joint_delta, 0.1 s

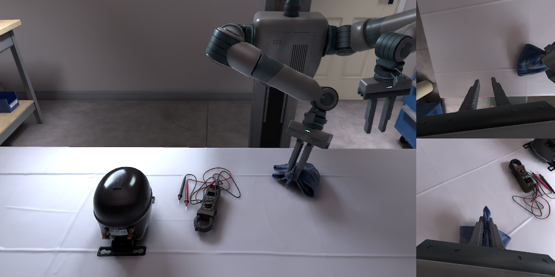R joints 105 7 -114 92 -101 82 124, 680 -34 73, 37 -29 -88, -61 -79 0, 13. L joints 124 34 -118 102 -67 83 66, 588 217 206, -1 10 -99, 12 -99 -10, 34. Torso joints 572. Camera 1460 -239 733, -83 -7 -56, -8 100 0

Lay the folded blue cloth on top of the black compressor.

R559519529516549525458493 L499500500500500499500500
